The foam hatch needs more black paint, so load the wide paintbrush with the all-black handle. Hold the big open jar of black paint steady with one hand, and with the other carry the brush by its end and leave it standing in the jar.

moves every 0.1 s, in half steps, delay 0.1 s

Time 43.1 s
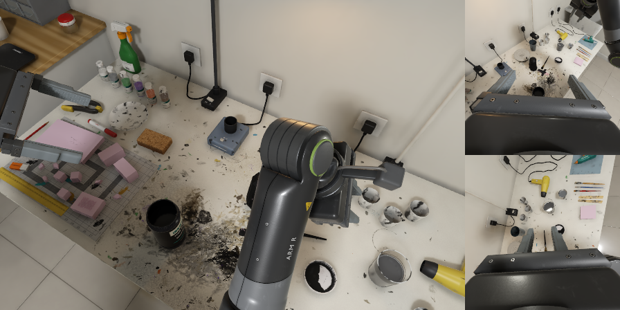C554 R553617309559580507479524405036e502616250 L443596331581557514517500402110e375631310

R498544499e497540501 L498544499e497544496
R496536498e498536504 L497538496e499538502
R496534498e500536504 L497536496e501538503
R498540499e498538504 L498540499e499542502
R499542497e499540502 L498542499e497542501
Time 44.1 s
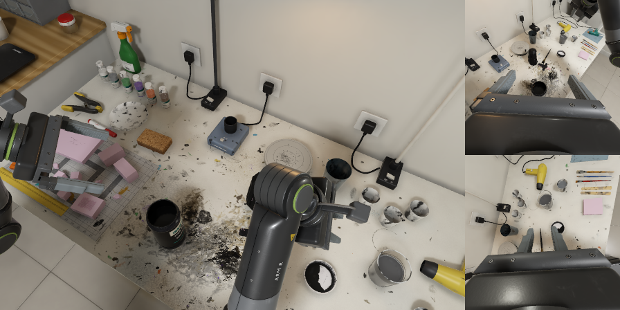C554 R553641309559580507479524405036e501640250 L443621332581557514517500402110e375655309

R498536499e500536504 L497536496e499538502
R499538497e499538502 L497540496e498540499
R497540496e499538502 L498540499e498542499
R497538496e499538502 L498538499e499540502
R498536499e500536504 L498536499e498538504
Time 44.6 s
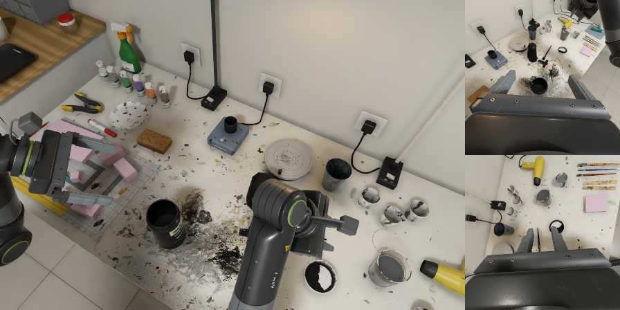C554 R553653309559580507479524405036e501651250 L443632332581557514517500402110e375666309

R498536499e500536504 L496538498e499538502
R498540499e498538504 L497540496e498542499
R498540499e499538502 L499540497e500542500
R496540498e499540502 L498542499e500542500
R496538498e499538502 L498538499e499540502
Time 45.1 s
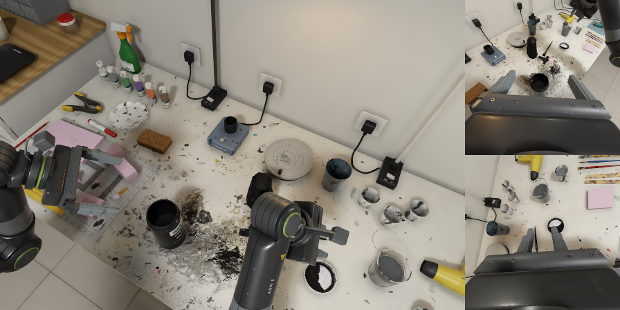C554 R553664309559580507479524405036e501663250 L443643331581557514517500402110e375678309

R499536497e499536502 L498536499e499538502
R499538497e499536502 L498538499e500540500
R498536499e499538502 L497538496e499540502
R498540499e498540504 L497542496e498542499
R498538499e499538502 L498538499e499540502
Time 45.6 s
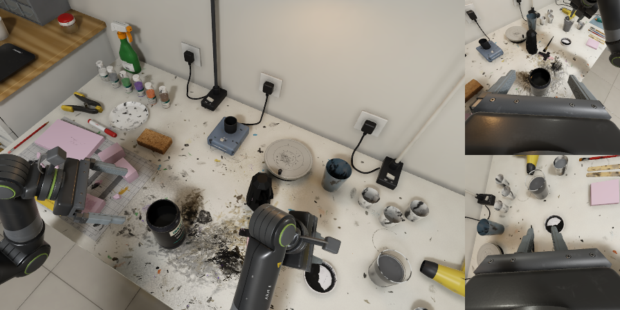C554 R553675309559580507479524405036e501674250 L443654331581557514517500402110e375689309

R496540498e499540502 L498540499e500540500
R496538498e499540502 L498538499e499540502
R499540497e499540502 L499540497e499542502
R499540497e499540502 L498542499e500542500
R498538499e499540502 L498540499e497542501
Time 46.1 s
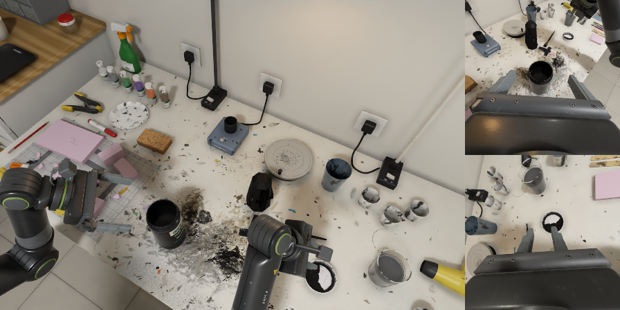C554 R553687309559580507479524405036e501685250 L443666331581557514517500402110e375700309

R498540499e499540502 L498540499e497542501
R498540499e499540502 L497540496e500542500
R498540499e499540502 L499540497e500542500
R498534499e501538503 L498534499e500538504
R497530496e502534505 L498530499e500532509
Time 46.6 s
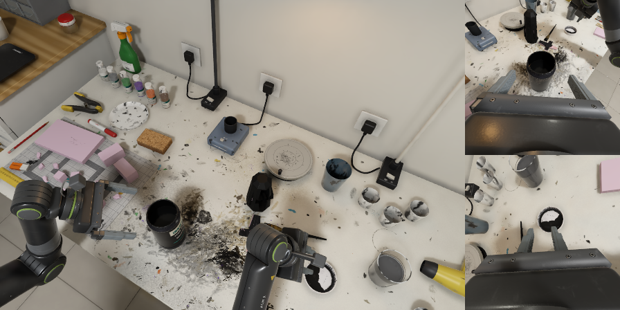C554 R553698309559580507479524405036e502697250 L443677331581557514517500402110e375712309

R497522496e501528503 L498524499e499526506
R498516499e501518503 L499518497e499520502
R498510499 L497510496e498512499
hold
L498502499
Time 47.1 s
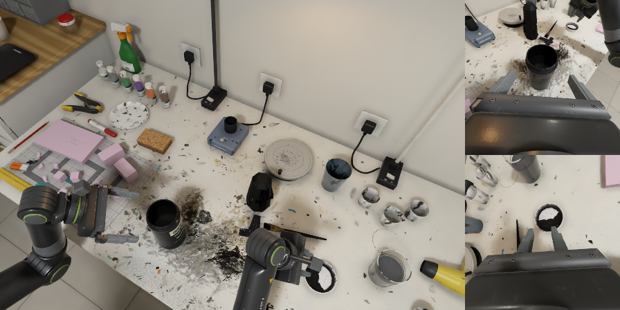C554 R553703309559580507479524405036e502704250 L443682331581557514517500402110e375718310

hold
hold
hold
R509502514 L519512503500502500500
R520504534 L542528511
R531506553 L556540514
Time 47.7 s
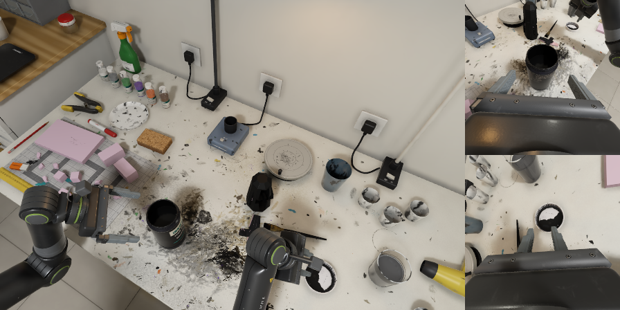C554 R554704311559580507479524405036e502703251 L445684332581557514517500401110e376719309

R537508566 L560542512
R538508568 L553536508
R536506567 L538528505500500500460
R530504555501500498500 L521516502501500498460
R519502540 L504504500501500498460
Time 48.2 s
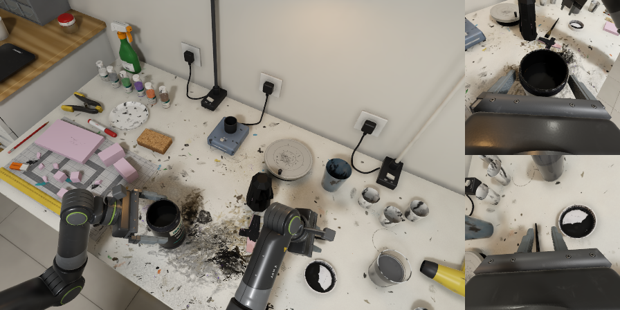C554 R564707328559580506478523405036e501685262 L459694335581558513516500401110e387723298

R509500521 L498498499500500500460
L496498498500500500460
L498498499500500500490
L498498499500500500490
L498498499500500500490
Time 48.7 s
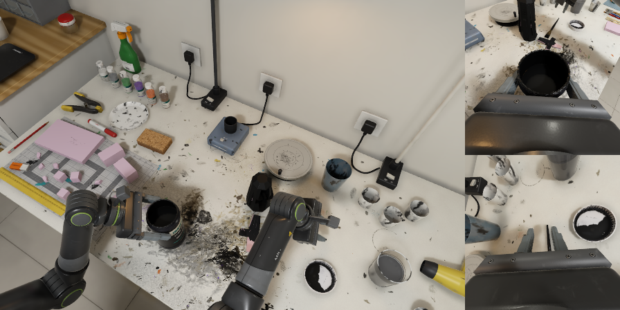C554 R568707334560580506478524405036e499673266 L460695335581557513516500401089e388723297

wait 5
R495496493
hold
hold
hold
R501520494500500500480
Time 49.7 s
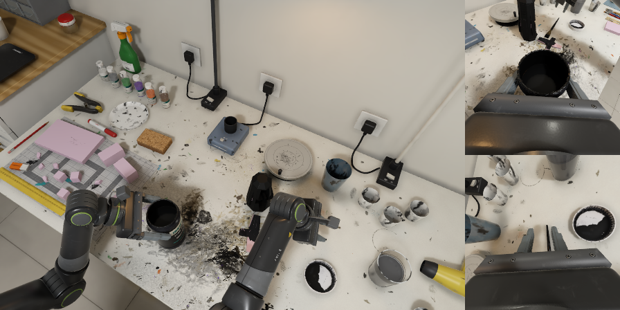C554 R568707334560580507478524405036e499674266 L460695335581557513516500401089e388723297

R504542493
R504546493500498500500
R503536495
R501528494
R498520495
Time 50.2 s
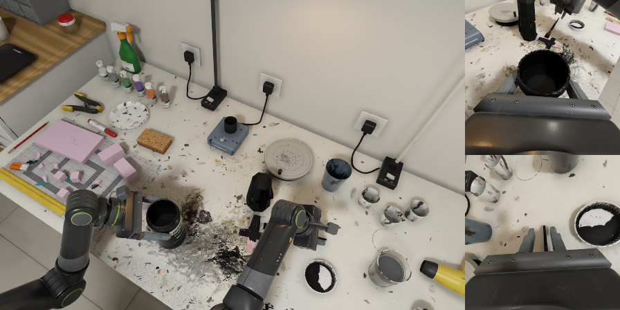C554 R569717333559580507479524405024e499675266 L460695335581557513516500401089e388723297

R497510494
hold
hold
R494496494500500500484
hold
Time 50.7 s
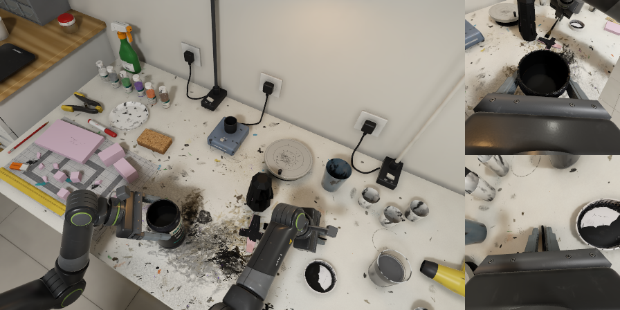C554 R570720333559580507479524405016e499675266 L460695335581557513516500401089e388723297

hold
hold
hold
hold
hold
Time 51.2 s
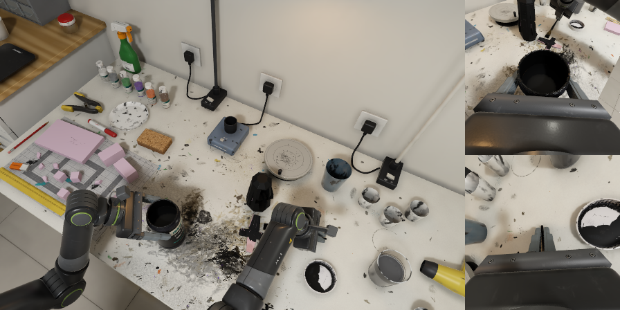C554 R570720334559580507479524405005e499674266 L460695335581557513516500401089e388723297

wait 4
R494498490
hold
hold
R496494495
R498492492
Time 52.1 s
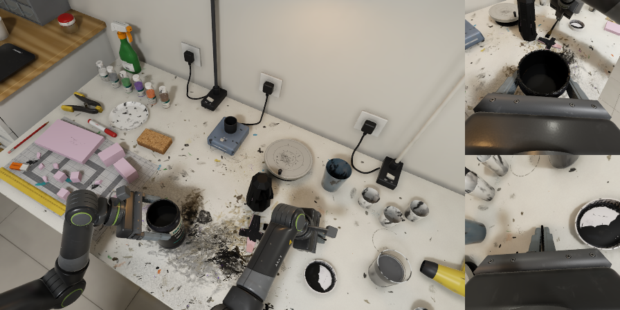C554 R570720333559580507479524405005e499676266 L460695335581557513516500401089e388723297

R511476479503502499500
R530458466505502498500
R542434464513500493500
R546416470518498487500
R539412487523496483500
